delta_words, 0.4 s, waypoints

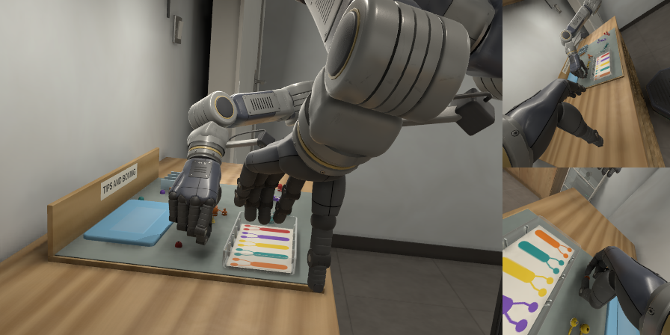R -58 289 744, 0 100 -5, -9 -5 -100, 0, tips 17 35 107, 19 56 108, 6 44 71, -10 41 62, -21 40 56. L 55 169 455, -6 98 19, 30 20 -93, 96, tips 15 12 123, 21 -106 124, 4 -106 125, -13 -107 122, -28 -104 102. Base. Camera 313, 2 21 98, 100 -8 0

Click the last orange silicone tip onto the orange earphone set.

R right 9 up 20 away 84 tipaway 1 ccw 18 close 1t500502500i500499499m500500501r500500501l500500500 L right 0 tipaway 0 B500500500
